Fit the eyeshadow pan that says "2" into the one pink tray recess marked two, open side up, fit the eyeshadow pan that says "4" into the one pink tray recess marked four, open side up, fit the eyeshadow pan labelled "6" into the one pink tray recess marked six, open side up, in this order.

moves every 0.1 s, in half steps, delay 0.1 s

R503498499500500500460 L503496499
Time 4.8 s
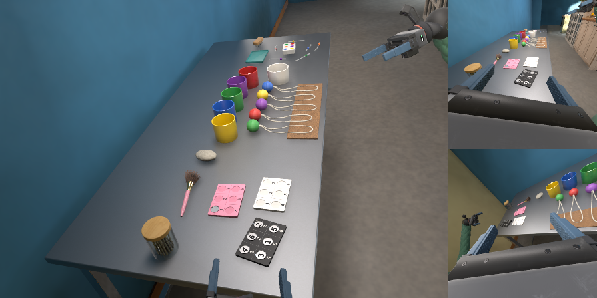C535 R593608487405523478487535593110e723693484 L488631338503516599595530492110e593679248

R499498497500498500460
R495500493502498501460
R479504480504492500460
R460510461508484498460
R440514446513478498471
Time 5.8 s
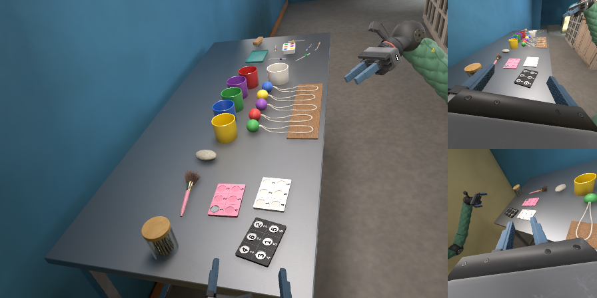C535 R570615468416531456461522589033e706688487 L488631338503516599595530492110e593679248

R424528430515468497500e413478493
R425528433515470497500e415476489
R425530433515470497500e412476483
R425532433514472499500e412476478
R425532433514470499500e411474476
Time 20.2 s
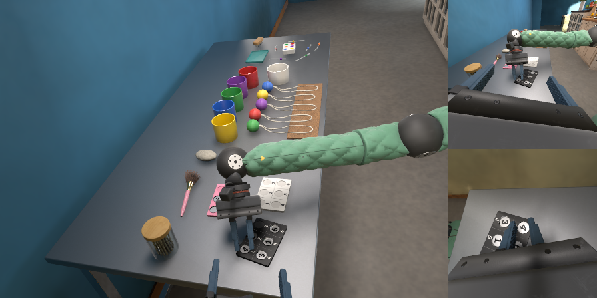C535 R482671377500573431400500500025e609641431 L488631338503516599595530492110e593680248

R497470523504518500500
R489462542507526499500
R484468560508532498500
R481476567508532498500e497484514
R479488573508534498500
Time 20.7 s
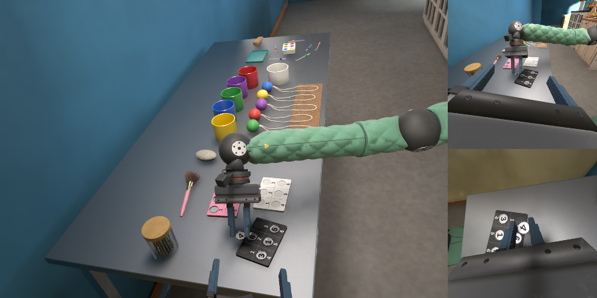C535 R480664385489576436402501518025e611641438 L488631338503516599595530492110e593680248

R479494573509534496500
R479502573511536497500
R479506573510534498500
R483512566510532498500
R485516558508528498500
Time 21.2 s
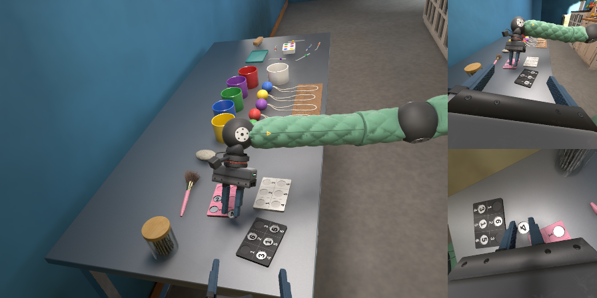C535 R474664403474581448412502547025e613640446 L488631338503516599595530492110e593680248

R490518540507522499500
R496514525504516500500
R499508515
R501502507500504500500
R503500504
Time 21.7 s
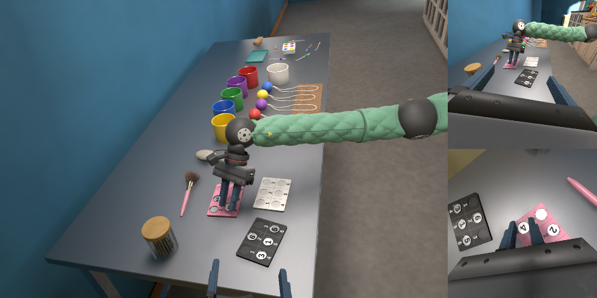C535 R471669413467584458421500562025e615641450 L488631338503516599595530492110e593680248

R504498502
hold
hold
hold
R503502499
R503506499
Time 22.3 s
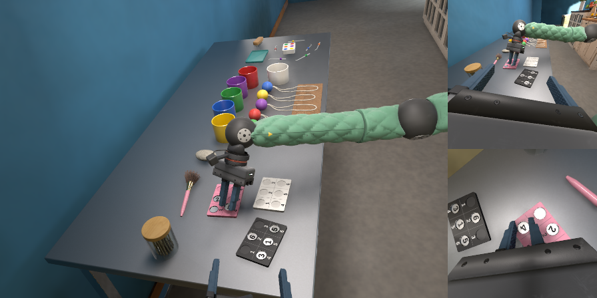C535 R471669414467584458422500562025e615641450 L488631338503516599595530492110e593680248

R503506499
R501502498
hold
R501498498
R501496498
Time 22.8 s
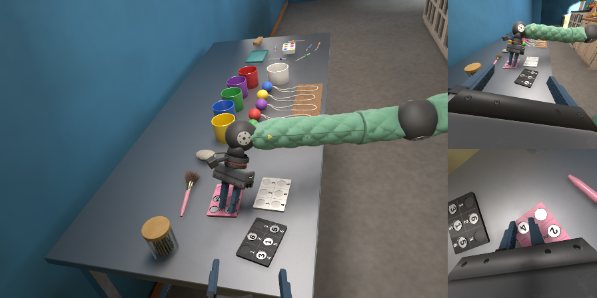C535 R471671413467584458422500562025e615641449 L488631338503516599595530492110e593680248

R501496498496500503500
R503496499492500507500
R502498501487500511500
R504498502484500514500e507526486
R504498502482500513500
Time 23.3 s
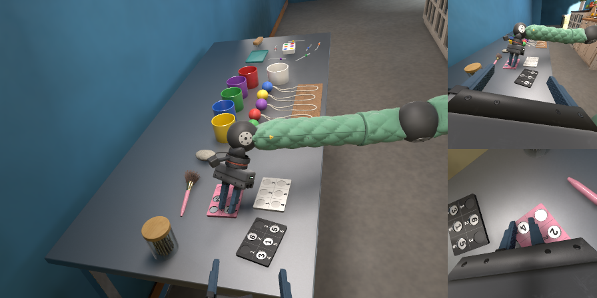C535 R470671413463581454422500562025e617644450 L488631338503516599595530492110e593680248

R504498500486500509500
hold
R503498499
hold
R502498501500500500510
R502498501500500500508
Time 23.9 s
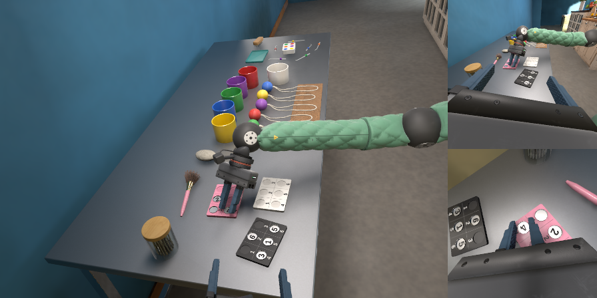C535 R470671413458574447422500562025e619649450 L488631338503516599595530492110e593679248

hold
hold
hold
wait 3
R504492500
R504486500
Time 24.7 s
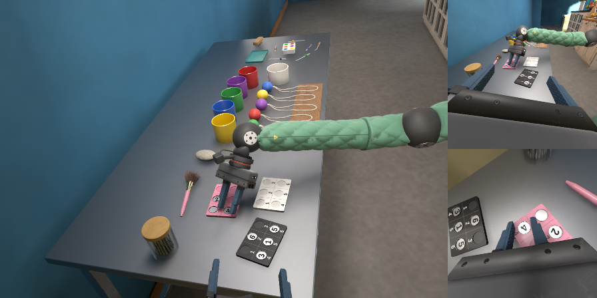C535 R470671413458574447422500562033e619649450 L488631338503516599595530492110e593679248

R504480500500498500500
R506478497500492500500
R517470482499480502500
R527462467499470502500
R536466453500464500500
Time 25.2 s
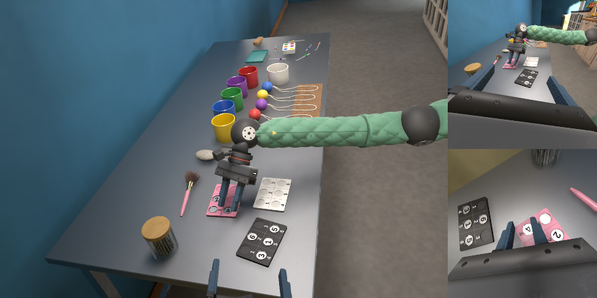C535 R472667410463574443416500554033e618647450 L488631338503516599595530492110e593679248

R543476448500462500500
R548488444498460499500
R545494445498460499500
R542500447498462499500e479488455
R538504454500468500500
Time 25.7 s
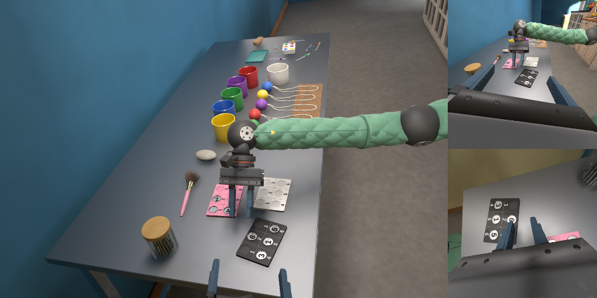C535 R482663396485573434403500522033e616645447 L488631338503516599595530492110e593679248

R531508467500474500500
R521508477500482500500
R513506489498490499500
R506504497498494499500
hold
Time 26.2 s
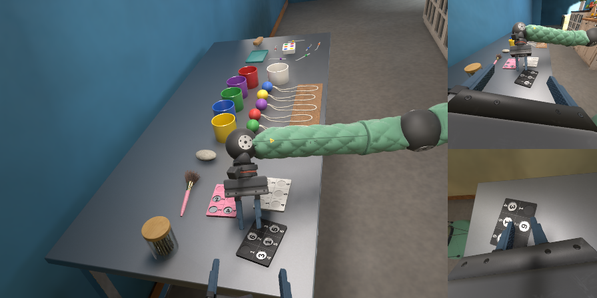C535 R487666389497573432400500505033e614645442 L488631338503516599595530492110e593679248

hold
hold
R505504496
R505514491
R503520490
R503520495
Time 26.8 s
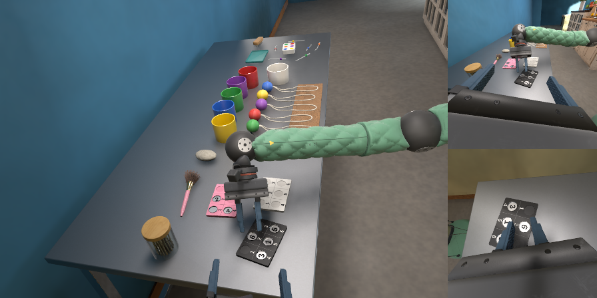C535 R487668388497573432400501504033e614646441 L488631338503516599595530492110e593679248

R503514499
R504510502
hold
hold
R502500501502500501487
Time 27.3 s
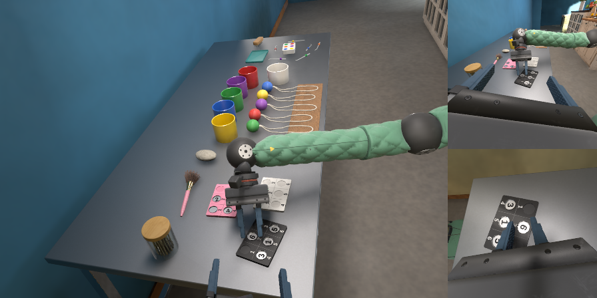C535 R487671387497573432400500504033e614647441 L488631338503516599595530492110e593679248

hold
R504500500500500500500
hold
hold
R504500502500500500494
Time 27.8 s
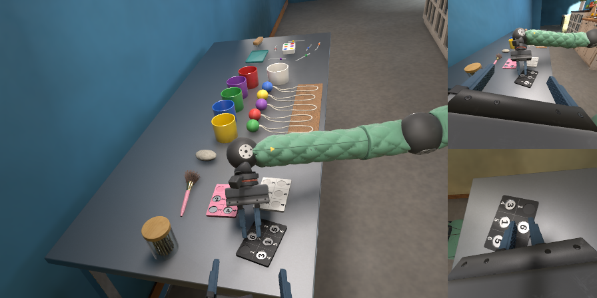C535 R487671387497573432400500504025e615647441 L488631338503516599595530492110e593679248

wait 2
R502494501
R502486501
R503478504502504501500
R502474510503508499500
R496470534504518497500
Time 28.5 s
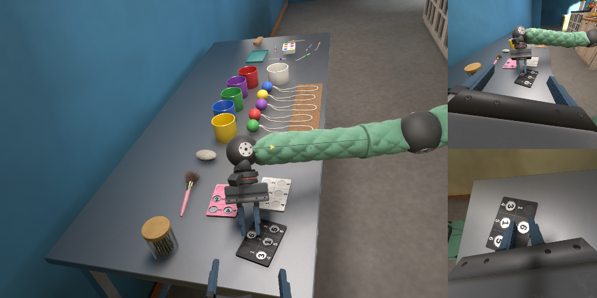C535 R487669387496574432400500506025e614646441 L488631338503516599595530492110e593679248

R487466559506526497500
R483470579508534498500e500484525
R479478586508536498500
R479490591508536498500
R478494593511536497500
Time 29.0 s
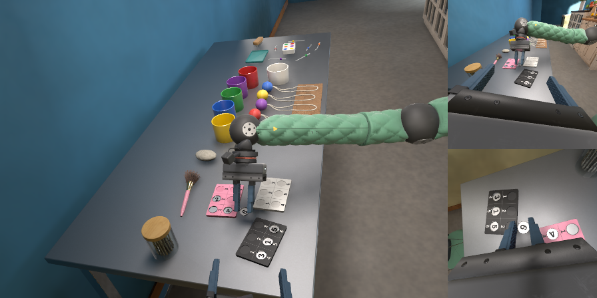C535 R483663405481578440405502532025e617645450 L488631338503516599595530492110e593679248

R479500591511536497500
R479504591510536498500
R480512585508534498500e498488508
R484518573508530498500e494490499
R488520553507524499500
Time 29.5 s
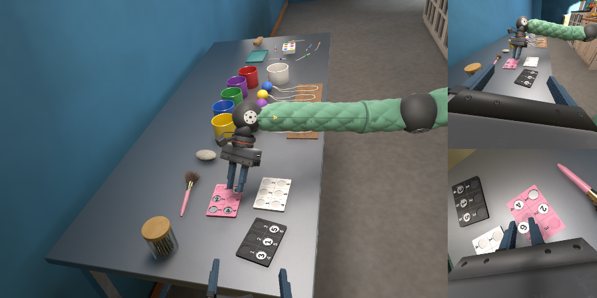C535 R477666428468583455420501560025e620642459 L488631338503516599595530492110e593680248

R494516537505518498500 L503496499
R499510520503510499500
R501504512
R503500504500502500500
hold
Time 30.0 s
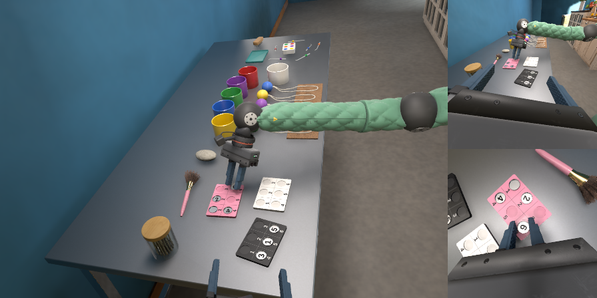C535 R476670435464585461427500568025e621643461 L488631338503516599595530492110e593679247

hold
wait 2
R503502499
R503506499
R501506498
R500500500
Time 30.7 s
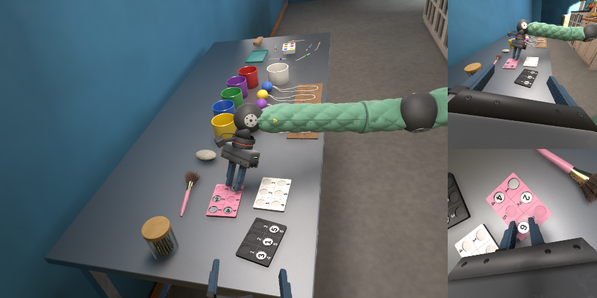C535 R476671434464585461427500569025e622643460 L488631338503516599595530492110e593679247

R501498498
R501496498
R499496497499500502500
R499496497498500504500
R501498498492500507500
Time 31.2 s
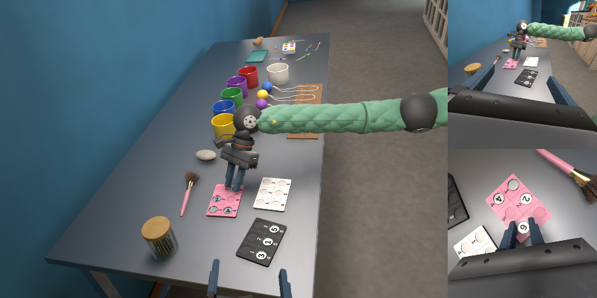C535 R475671434463584461427500569025e621643460 L488631338503516599595530492110e593679247

R503498499487500511500
R505500503484500514500
R505500503483500516500
hold
R502498501495500504500
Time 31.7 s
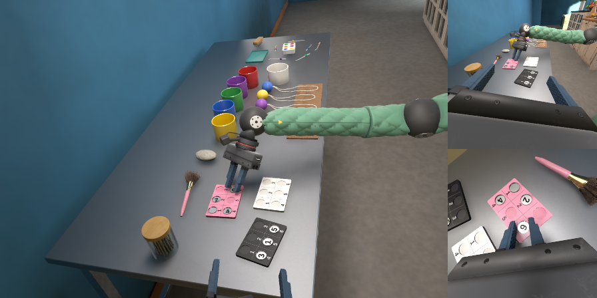C535 R475672434455575452427500568025e625649461 L488631338503516599595530492110e593679247

hold
hold
R504498500500500500510
R504498500500500500508
hold
hold
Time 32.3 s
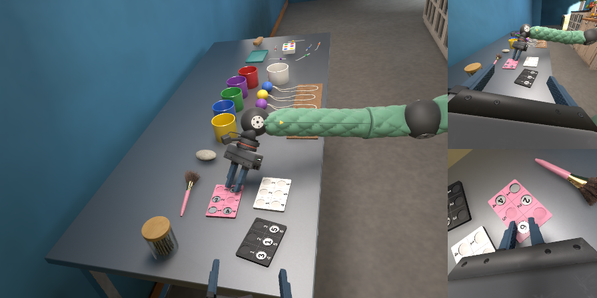C535 R475671434454574451427500568031e626650461 L488631338503516599595530492110e593679247

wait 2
R502492501
R502486501500500500540
R504482502500500500540
R510480507499500502540
R525462525499500502530
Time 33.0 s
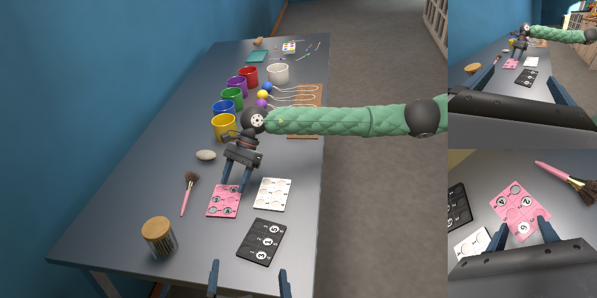C535 R475670434454574451427500568071e626649462 L488631338503516599595530492110e593679247

R542444545e515498528
R556436561e524498540
R561442564497500501500e529500543 L504496502
R557450564e530498541
R549464553
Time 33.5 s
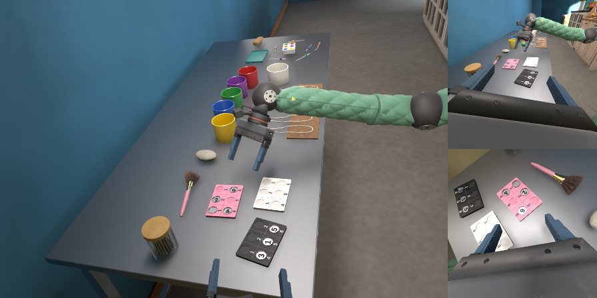C535 R487656447453574451427500569090e634651472 L488631338503516599595530492110e593679247

R531478535
R518486517
R508494506 L502496501
L503496499
R504496502
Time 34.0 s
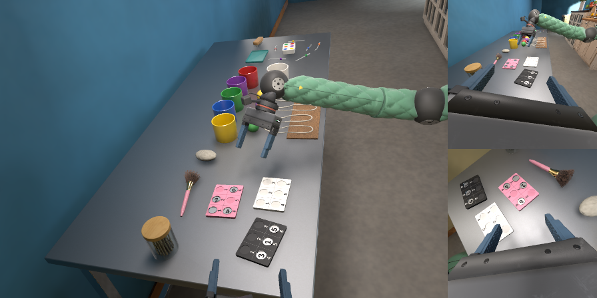C535 R493653453453573451427500569090e639651479 L488631338503516599595530492110e593680248

hold
L504496502
hold
hold
L502496501
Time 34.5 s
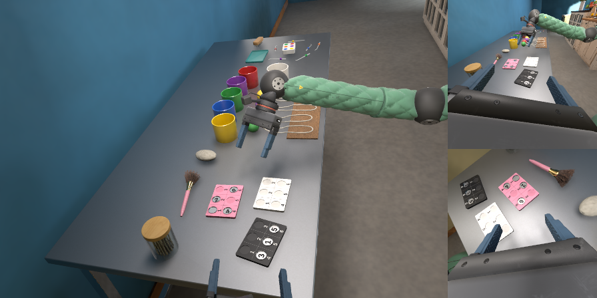C535 R493653453454573451427500569090e639651479 L488631338503516599595530492110e593680247

R504496502
hold
hold
hold
hold
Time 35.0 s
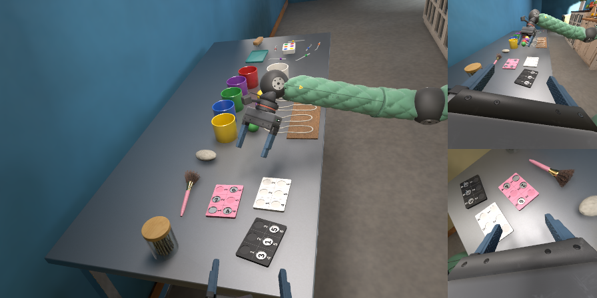C535 R493653453454573451427500569090e639651479 L488631338503516599595530492110e593679248

done
